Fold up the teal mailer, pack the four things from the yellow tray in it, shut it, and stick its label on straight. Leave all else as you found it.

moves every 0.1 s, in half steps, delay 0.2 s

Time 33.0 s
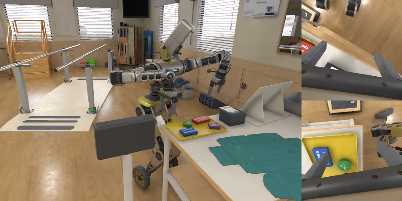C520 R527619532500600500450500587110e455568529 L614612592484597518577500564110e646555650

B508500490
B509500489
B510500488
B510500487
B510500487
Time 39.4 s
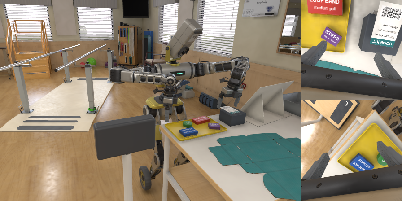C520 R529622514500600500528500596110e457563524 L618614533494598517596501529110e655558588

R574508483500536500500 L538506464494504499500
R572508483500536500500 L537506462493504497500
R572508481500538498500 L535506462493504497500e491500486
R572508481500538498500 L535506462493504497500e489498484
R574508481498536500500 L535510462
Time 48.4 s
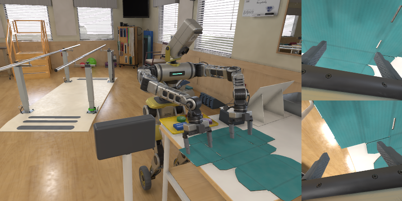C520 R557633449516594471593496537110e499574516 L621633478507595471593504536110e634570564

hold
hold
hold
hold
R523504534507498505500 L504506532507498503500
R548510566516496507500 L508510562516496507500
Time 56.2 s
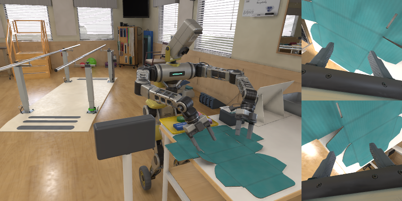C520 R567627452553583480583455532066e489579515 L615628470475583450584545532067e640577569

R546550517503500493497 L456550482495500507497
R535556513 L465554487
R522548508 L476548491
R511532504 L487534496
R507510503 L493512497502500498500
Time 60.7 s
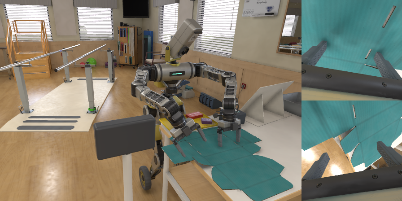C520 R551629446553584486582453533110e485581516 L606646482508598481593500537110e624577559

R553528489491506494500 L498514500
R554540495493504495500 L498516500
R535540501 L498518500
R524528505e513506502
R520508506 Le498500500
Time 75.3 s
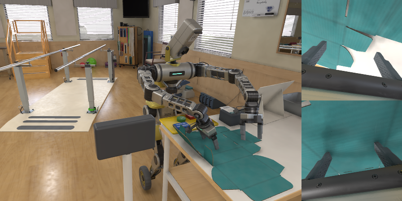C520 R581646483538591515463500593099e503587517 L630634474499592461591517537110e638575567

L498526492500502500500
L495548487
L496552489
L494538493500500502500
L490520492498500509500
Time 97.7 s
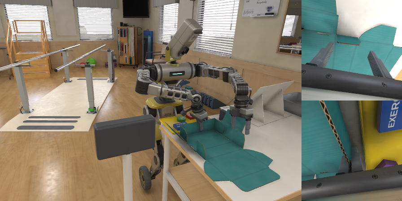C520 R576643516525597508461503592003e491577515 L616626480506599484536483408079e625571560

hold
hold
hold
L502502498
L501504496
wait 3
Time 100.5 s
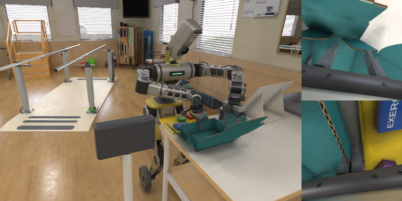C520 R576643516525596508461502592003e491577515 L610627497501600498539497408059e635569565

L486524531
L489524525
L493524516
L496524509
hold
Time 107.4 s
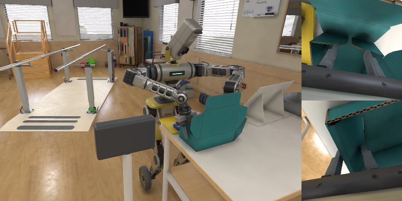C520 R555638484524595479591486540041e475565518 L606630506500600499539499408057e641569569

R500530488492500512486
R494520491
R490516492500500502490
R486516491500500502490
R484518489501500504490
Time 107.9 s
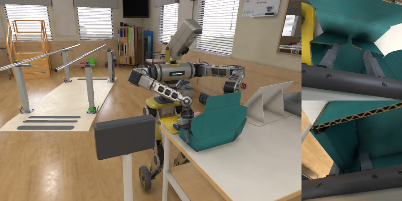C520 R555643482515594470591499541028e483565517 L606630506500600499539499408057e641569569

R484518489501502506490
R486518491499502506490
R488518492499502506490
R488518492499502506490
R488518492499500506490
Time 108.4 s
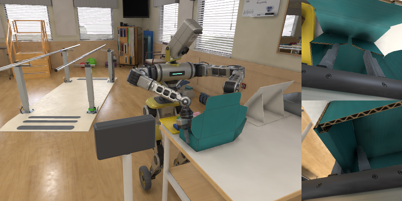C520 R554643481516594471591497541023e481566517 L606630506500600499539499408057e641569570

hold
hold
hold
hold
R491518494499500506509
R493520493
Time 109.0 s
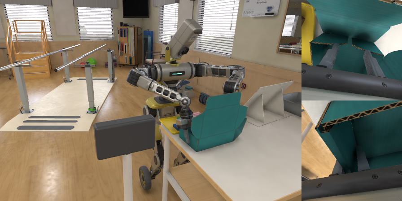C520 R554643481516594471591497541021e481566517 L606630506500600499539499408057e641569569

R493518495499502506510
R493516495499502504508
R502506498500500502488
R497504496500500502500
R493502493500500502490
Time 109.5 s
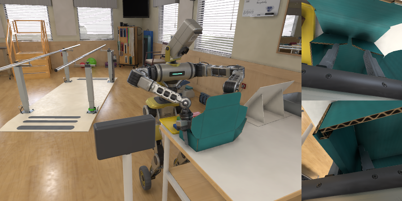C520 R554645481514594470591499540023e482566517 L606630506500600499539499408057e641569570

R493502493500500502490
R495502495498500502492
hold
hold
R499502496500502502495
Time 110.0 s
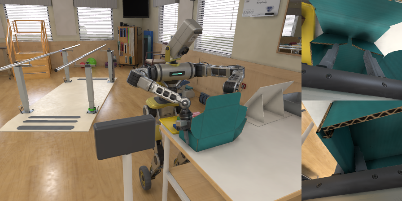C520 R553645481514594470591499541013e481566517 L606630506500600499539499408057e641569569

R499500496500502502495
hold
R502500498500500500495
R502500498500500500495
R502498498500500500495
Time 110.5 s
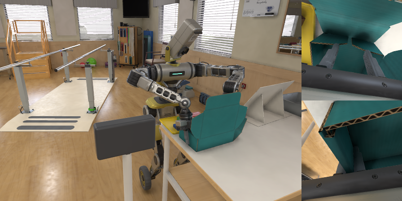C520 R552645480513594470592500540009e481566517 L606630506500600499539499408057e641569570

hold
hold
hold
R502502498486500493500
R502504498475500487500
R502510500477500488500e488496502
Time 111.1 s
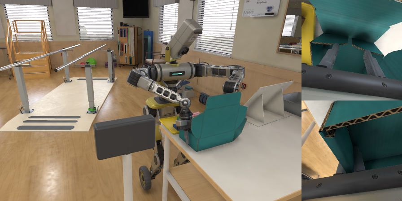C520 R552644480513594469591500540009e481566517 L606630506500600499539499408057e641569570

R502520502489500494508e500502500
R503528504
R501534504
R501538504
R501540504
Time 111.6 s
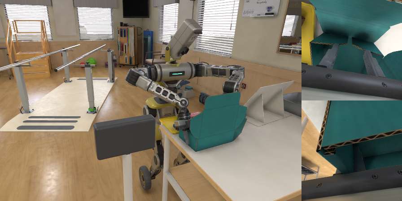C520 R552645479518589458592500540010e479565517 L605630506500600499539499408057e641569569

R501542504
hold
hold
hold
R501536504500498498505 L503492505504498499490
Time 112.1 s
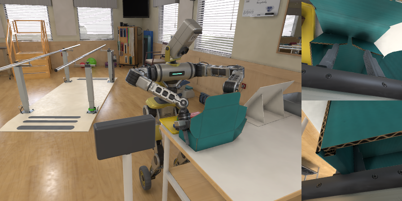C520 R552645480518589459592500540010e479566517 L605630506500600498539499408057e641570569

R500532502500498498492 L504464507504496501483e503476505
R500528502 L503448505501486504500e509468513
R500522502 L505454505501474506500
R500518502 L507468505502468508500
R500514500 L507474503502466510500
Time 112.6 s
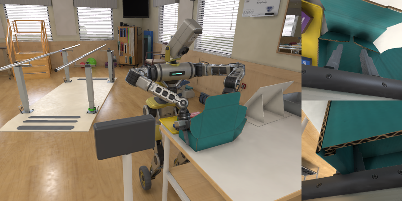C520 R552645480518589459592500540009e479565517 L606622508499600500545501411040e642566571

L505476503502464512500
L505476505502464512500
L507478505502464510500
L509480506502464510500
L511482506502466510500e516490519
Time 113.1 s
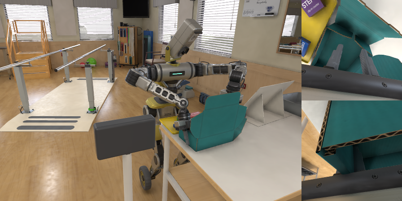C520 R553645480518590460591500540009e479565517 L608615510489599499571507430040e645564574

L513484505502466510495
L516486507502464510500
L516490509502464510496
L518492511502464510500
L520492510502466510496
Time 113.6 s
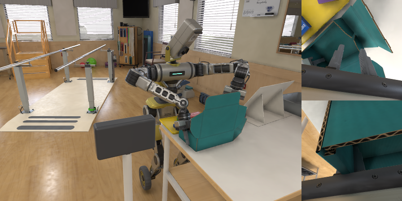C520 R553645480518590460591500540009e479565517 L611610512481598496589516457031e650562579

L522494510502466510500
L522496510502464510496
L523498512502464510500e521496533
L523498512502464510496
L525496511502466510500
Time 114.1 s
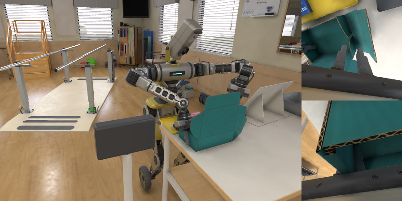C520 R553645480518590460591500541009e479565517 L616608515474596490596524488023e656563587

L525498511502466510497
L523496512502464510500
L523496512502464510496
L523496512502466510500
L522498510502468508500
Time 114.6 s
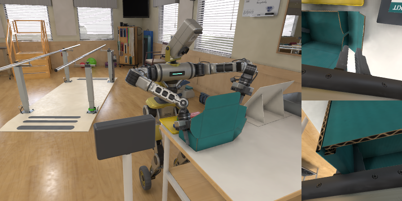C520 R553645480518590460591500541009e479565517 L623607518470594482592533520012e661563595

L513500505501480506500
L506500501500492502500
hold
hold
hold
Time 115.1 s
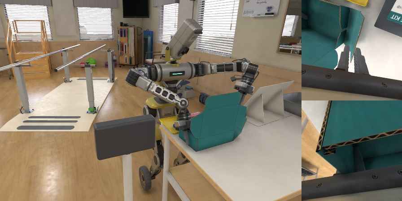C520 R553645480518590460591500541009e479565517 L627606520469592477585537537012e664564602

hold
hold
L498500500
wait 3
L524538509500500500496
L542574518500500502506
L527590513499500504500e513534526
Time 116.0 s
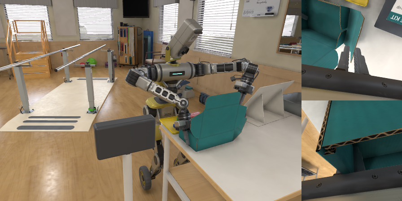C520 R553645480518590460591499541009e479565517 L626606521470592477585537537012e664564602

L491578496496500509540e506528509
L460544482492500520540e502526500
L442512473488500531540e499522494
L435500470484500534521
L431506469484500534503
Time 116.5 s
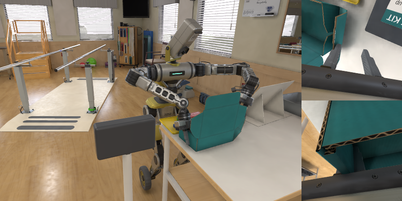C520 R553645480518590460591500541009e479565517 L628624521462589474582545536052e666572605

L421512465487500527500
L417520464493500516492
L431522469502500498500
L451524477507500482489
L469524486509498472500e473466448
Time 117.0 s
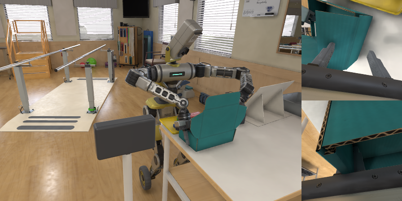C520 R553645480518590460591499541009e479566517 L608626513441573465567568529072e664579600

L480524492507496466494
L492524491505494462500
L502526491505494462494
L506524491504494460500
L508526488502494461494
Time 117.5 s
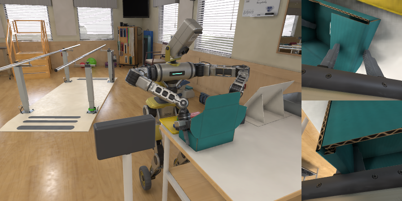C520 R553645480518590460591499540009e479565517 L600631509462587468581548535054e658572588

L511528485500494461500
L511530484500496461496e456480456
L513534483501498463500e457484460
L513536483502498467497e458494462
L512538487502498477500e470508471
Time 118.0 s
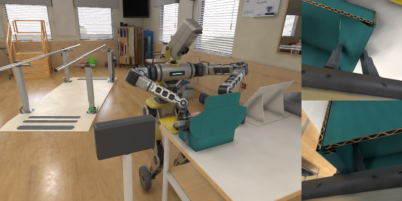C520 R552645480518590460592500540009e479565517 L602637506496595469590517539040e648565577

L511536492502500487494e480512480
L509524496501500496500
L506512499502500500490
L509504502502500500488
L509502504502500500490
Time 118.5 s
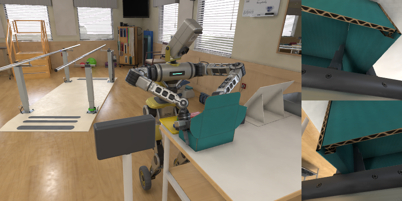C520 R552645480518590460592500540009e479565517 L604645504513594470592500540032e641565570

L511502504502500498490
L511500504502500498490
L511500502502500498490
L506500501501500496491
L504498499501500496492
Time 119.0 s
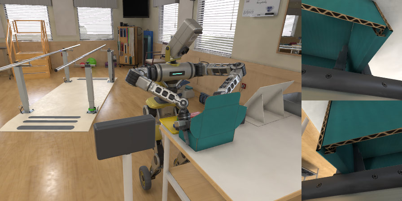C520 R552645480518590460592500540009e479565517 L606645505512595470592502540018e643565572

L502498500502500498494
L500498498500500500495
L500498498500500500495
hold
hold
L500500498487500495500
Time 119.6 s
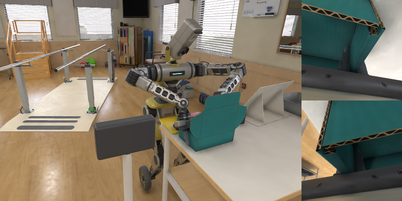C520 R552645480518590460592499540009e479565517 L607645505513594470592500540009e643565572

L500504498473500489500
L499510496476502491500
L496522501489502496508
L496528501
L495532503
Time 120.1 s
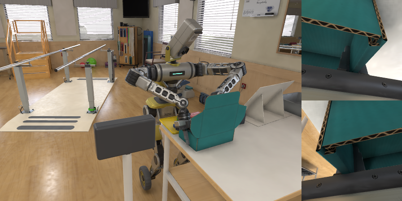C520 R553645480519590460591500541009e479565517 L607644504518590460591500541009e644564572

L495536503
L496540503
hold
L496540503
hold
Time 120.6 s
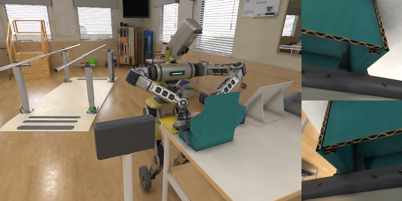C520 R553645480518590460591499541009e479565517 L607645504519589459591500541010e643565572

hold
hold
R500508500 L498522502e497506496
R498504500496502499510 L498508502498502498510e500494502
R498500502496502499506 L498502500
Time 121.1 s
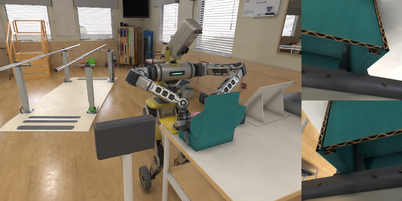C520 R552645480518590460591499541009e479565517 L607645504518590460591500541010e643565572

R498498502496500499511 L500498500496502499511
R497494505498500498500 L499492504
R496482509 L498480509
R492452520 L492452520
R488424529 L488426529e509452523
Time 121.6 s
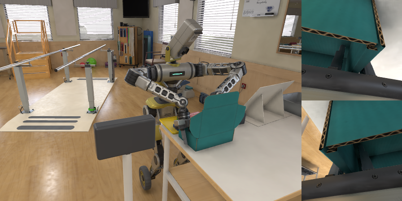C520 R552644481518589459592500540031e478565518 L607644505518589459592500540030e644564573

R485412536 L485412536e510446529
R485416536 L485416538502504500500e508448531
R488446533501486504500 L486444540506516499500e512466530
R492476530501470506500 L486472544509528496500
R492492530504464507500 L485488548511534496500
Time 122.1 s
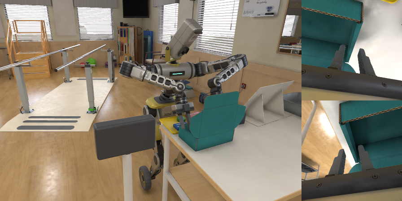C520 R549624489519589459591500541031e471555521 L603624513517589458593500538030e646553579

R492492530504462507500 L485490548511536496500
R494494530503462505500e478496511 L485490548513536495500
R494496532503462505500 L485492548513536495500
R494496530504464507500 L483494548513536495500
R494498532504464507507 L483494548511536496506
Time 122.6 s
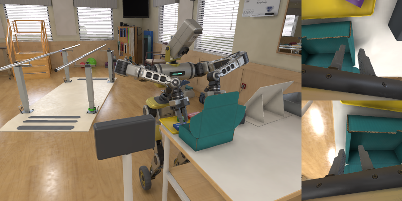C520 R547621497526591468572503569031e464554524 L599620526509593464600493506030e650549586

R496500531503462505500 L481496549511536496500
R496502531503462505512 L481498547513536495507e504492511
R496502531504464507500 L479500547513536495500e502490508
R496502531502464508507 L479500547513536495507
R496504531501462506500 L479502547511536496500
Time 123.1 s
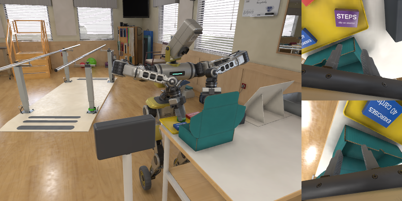C520 R545621505529594480544505589044e459555526 L595619539502596473595490472044e653548591

R496506531503462505506 L477504548511536496507
R496506531504462507500e502498500 L477504548514536497500
R496506531504464507507 L477504546513536495507
R496506531504464507500 L477506546513536495500
R496506531503462505506 L477506548511536496507
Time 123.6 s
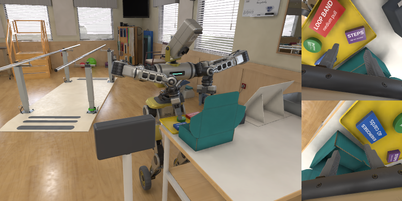C520 R544622514528596493511505599064e458555526 L589619552498599484580492441065e653548591

R497506533503462505500 L477504548511534496500
R498506533501464506506 L477504548511534496507e485492485
R496506531502464508500 L477504548513536495500e482492481
R498506529504466507500 L480504543514534497500e484496481
R500504518503478504500 L487504527508522498500
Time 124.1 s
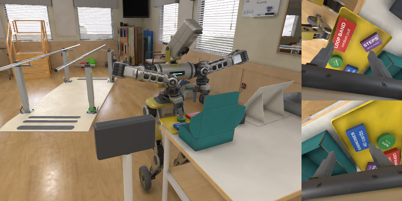C520 R543623522523597503477502597076e459556525 L582620564499600495556496418078e650547587

R499502506
L498500500
R500500500500500500500
hold
hold
hold
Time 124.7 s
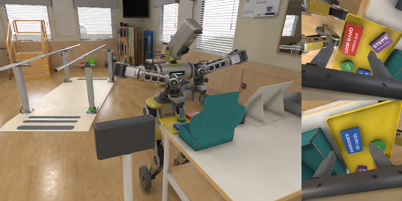C520 R543624526520598508464500593076e461557524 L580621569500600500545500411078e648546585

hold
R500498502
hold
R500500500
hold
R509520502 L495520497
R529552511 L486558493
R537574513500498500500e550520476 L482580491
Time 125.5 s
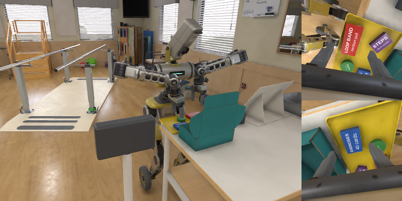C520 R543624526520598508464500593076e461557524 L580621569500600500545500411078e648546585

R531576510 L486580493
R516564507500498500495 L493568497500500500495
R507554503500500500500 L496556499
R502538500 L498536500
R500518500 L500516500500500500495
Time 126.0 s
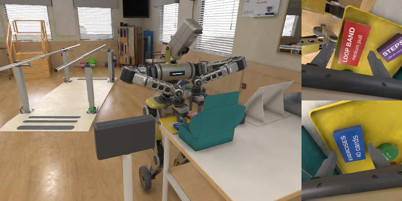C520 R550642528519598508463500593071e471562519 L577640567500600500545500411073e643555575

hold
hold
R500500500500500500495 L500498500500500500495
hold
R500498500500500500495 L500500500500500500495
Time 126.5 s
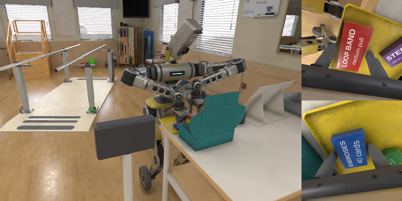C520 R550645528520598508463500593071e472565519 L577643567500600500545500411063e642559573

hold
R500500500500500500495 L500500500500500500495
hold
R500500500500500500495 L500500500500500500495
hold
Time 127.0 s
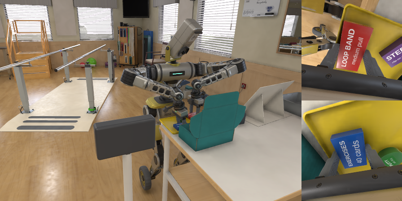C520 R550645528520598508463500593058e472565519 L577643567500600500545500411055e642559573

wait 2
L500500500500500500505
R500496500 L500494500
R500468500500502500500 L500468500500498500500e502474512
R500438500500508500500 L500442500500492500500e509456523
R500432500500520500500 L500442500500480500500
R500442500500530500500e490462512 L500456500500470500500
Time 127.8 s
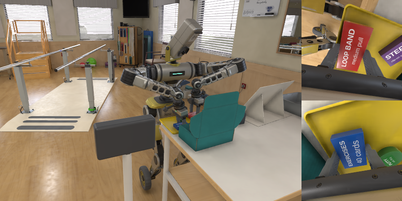C520 R550643528520598508464500593058e472564519 L577641567500600500546500411054e642556574

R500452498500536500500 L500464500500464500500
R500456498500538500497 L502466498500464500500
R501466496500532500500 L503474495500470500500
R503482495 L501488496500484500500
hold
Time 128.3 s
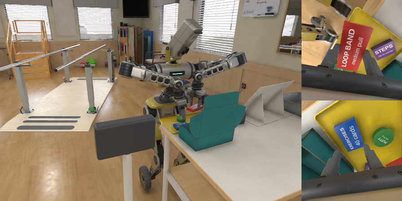C520 R550627528521598502490500599053e469555522 L577628567500600500567500426054e644549579

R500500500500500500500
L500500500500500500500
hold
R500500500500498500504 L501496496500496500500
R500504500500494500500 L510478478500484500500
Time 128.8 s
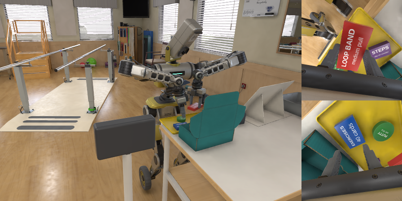C520 R550625528521598501497500600050e469554522 L577627567500600500572500431054e644548579

R500508500500490500505 L516464458500470500500
R500510500500488500500 L519470443498462500500
R498508500500486500505 L522482436498462500500
R498508500500486500500 L523492432498462500500
R500508500500488500504 L523498430500462500500e492500491
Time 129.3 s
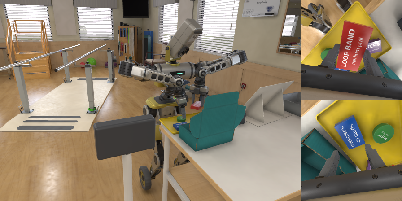C520 R550626528521598502491500600059e469555522 L580621559500600500584500446054e645546582

R500508500500488500500 L520500427500462500500
R498510500500486500505 L518500425498462500500
R498510500500486500500 L518502427498462498500
R500510500500488500503 L514500428498462498500
R500512502500490500500 L510500427498462500500
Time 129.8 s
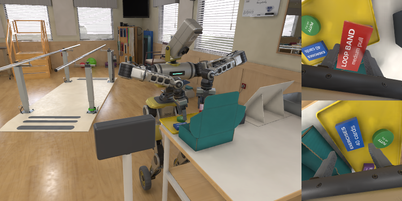C520 R550629528521598504478500598073e469557521 L585620540500600500598500479054e644548579

R500518502500492500500 L507502425498462500500e470504473
R500528500 L505502424498464500500
R498534500500498500500 L503500424498464500500
R500532500 L501500426498462500500
R500526500 L500506429498464500500
